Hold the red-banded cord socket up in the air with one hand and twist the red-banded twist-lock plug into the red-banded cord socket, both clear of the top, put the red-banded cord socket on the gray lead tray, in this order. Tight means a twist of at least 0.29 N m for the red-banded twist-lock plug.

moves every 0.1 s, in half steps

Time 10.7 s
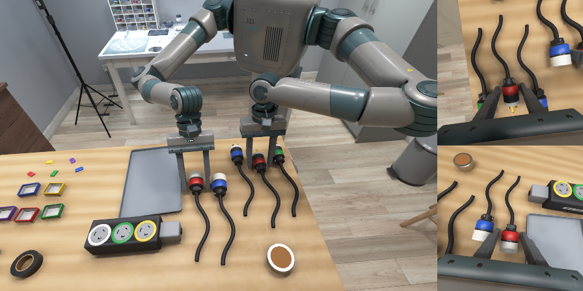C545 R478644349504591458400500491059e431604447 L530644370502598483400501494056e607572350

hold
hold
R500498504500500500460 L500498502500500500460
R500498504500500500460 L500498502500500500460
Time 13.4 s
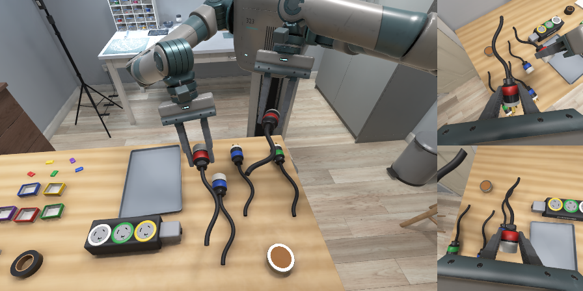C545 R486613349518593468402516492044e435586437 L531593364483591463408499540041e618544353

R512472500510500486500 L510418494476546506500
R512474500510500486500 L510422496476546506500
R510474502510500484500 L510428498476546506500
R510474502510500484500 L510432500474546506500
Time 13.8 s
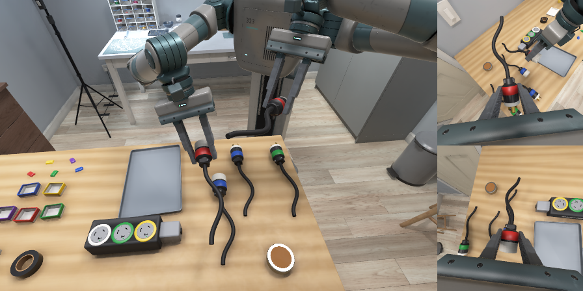C545 R488609348525593473403524493044e437584435 L533582363469585458421502561041e627541356

R510476502510500484500 L510436502474546506500
R512476500510500484500 L510440504474546506500
R514476500510500484500 L510444506476546506500
R516478500512498484500 L508450508476546506500
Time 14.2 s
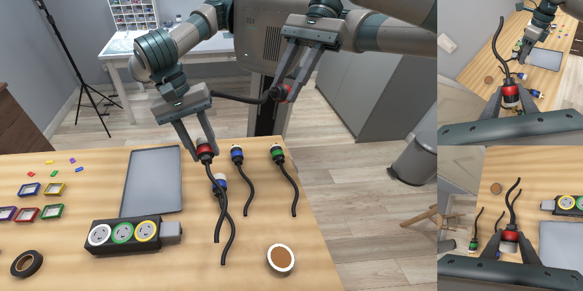C545 R489605348533592479406533495044e439582433 L535572363456578456439510578041e638542359

R516478502512498484500 L506454508476546506500e568518525
R518478502512500484500 L504458510476546506500
R520478502510500484500 L504462512476546506500
R524478504510500484500 L502466514476546506500
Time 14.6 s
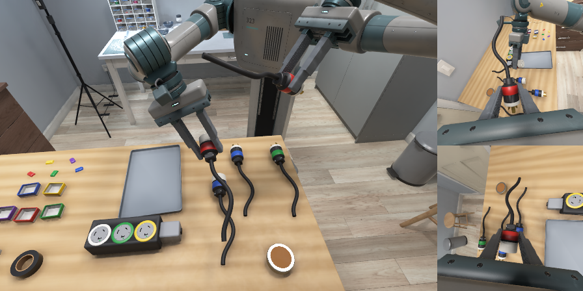C545 R492603347541590485409541497044e442580430 L536566364443571459460519589041e648545363

R526478504510500484500 L500470514474546506500
R530476504512500482500e520482486 L498474514474546506500
R532476504512500482500e520478484 L496478516476546506500
R536476503512500482500e522480484 L494484518476546506500
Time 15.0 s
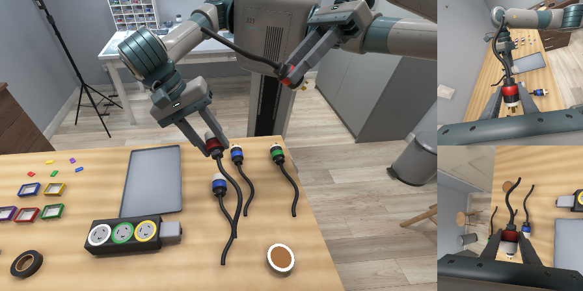C545 R497599347549587491413549500044e445578428 L536562366431564466482530594041e657549367

R540476503510500482500 L492486518476546508500
R544474505512500482500 L490492520476546508500
R548474505512500482500 L486496520476546508500
R552472507512500484500 L484500522476546506500
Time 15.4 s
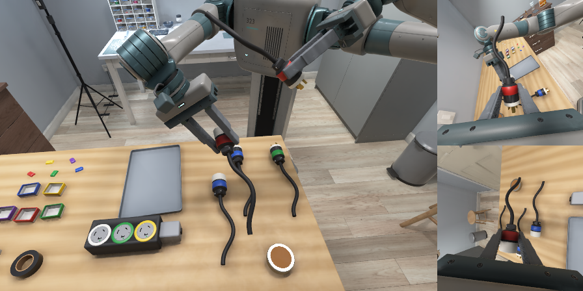C545 R503597348556582496418557503044e448576426 L534561368423559475501540591041e663554370

R558472507512498484500 L480504522476546506500
R562470507512498484500 L476508522476546506500e512522506
R568468507512500482500 L474514524476546506500e504520502
R572468509512500482500 L470518524476546506500e498520496
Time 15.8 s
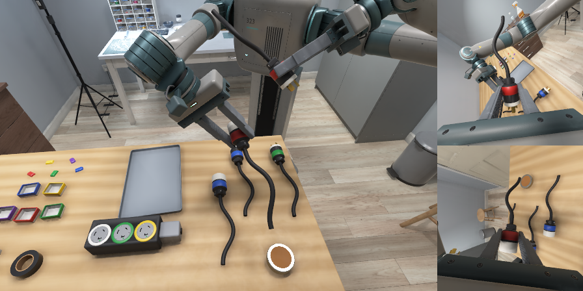C545 R513592348564577502424564507044e454575423 L531562371416553490524554581041e665558371

R578466509512500482500 L468522524476546506500
R584466511512500482500 L464526525476546508500
R586466509512500482500e540484481 L462530523476546506500
R580468509510500484500 L466532514478540506500
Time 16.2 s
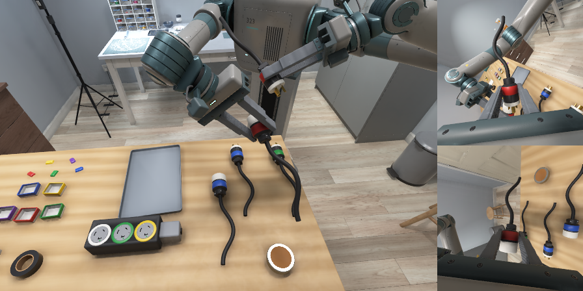C545 R526587349571570507430570512044e460575421 L526567374413550505541564565041e663561370

R566472509508500486500 L474532504482532504500
R544480507 L486526494488522504500
R526486508502500494500 L496518488
R512492506 L500510488
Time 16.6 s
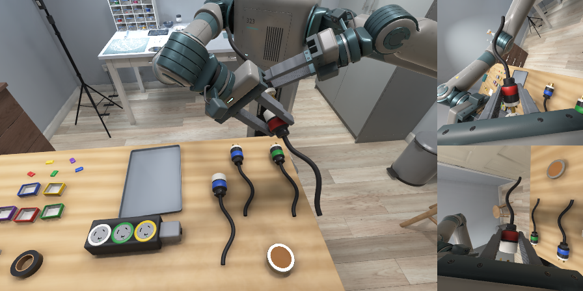C545 R534584350575565510434574514044e463574419 L523571374414549514548570553041e661565368

L502506492
L502502496
hold
L500498500
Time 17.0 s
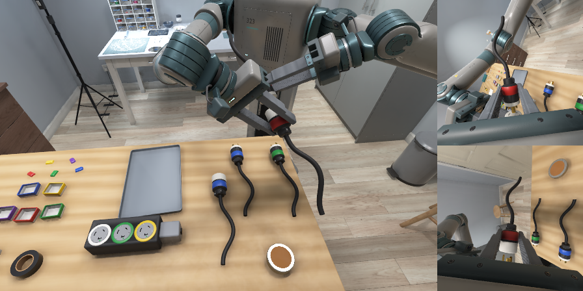C545 R535584350576565510434574514044e463574419 L523572372414549514548570553041e661566368

L500498502
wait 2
L500498502500500502500
L500496500498498506500
L500496498498496510500
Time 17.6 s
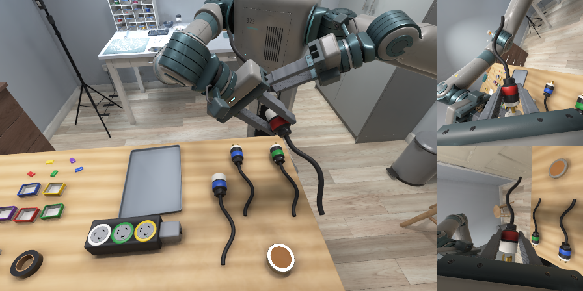C545 R535584350576565510434574514044e463574419 L523572371413548514547571553041e662566368

L502498496496496510500
L502500496498498508500
L502500496
L502500494
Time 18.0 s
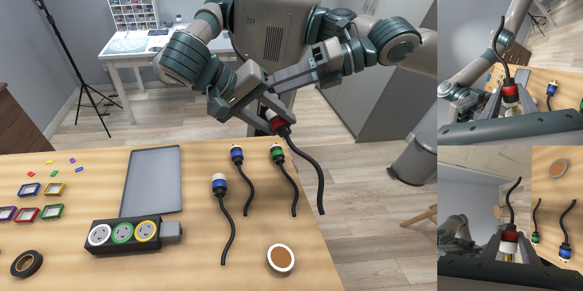C545 R535584350575565510434574514044e463574419 L524573370411544512543573552041e664567370

L502502494
L504502494
L504504492
L504504490
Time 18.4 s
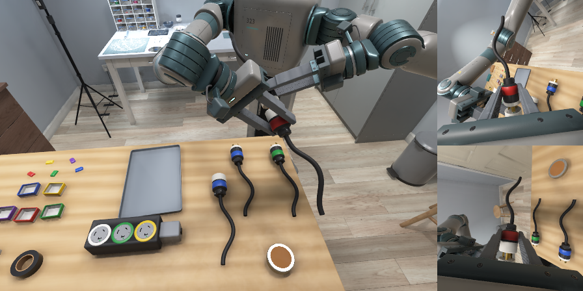C545 R535584350575565510434574514044e463574419 L524573369411544512543573552041e665567371

L504504490
L504504490
L504504490
L504504488
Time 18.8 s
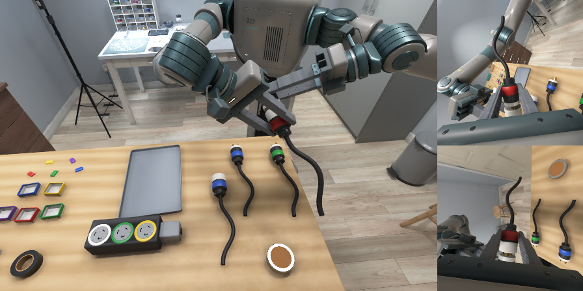C545 R535584349575565509434574514044e463574419 L525574367411544512543573552041e665568371

L504504488
L506506484
L506508482
L508508480
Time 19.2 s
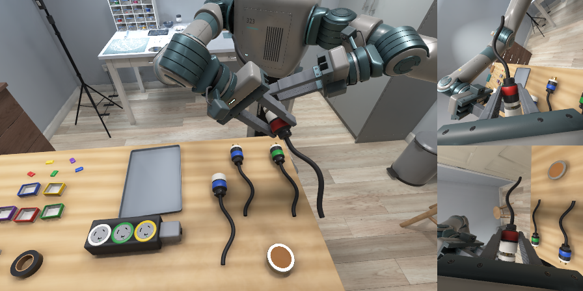C545 R535585349576565508435574515044e464574419 L525575366411543514543573552041e665569371

L508510478
L506506482
hold
hold
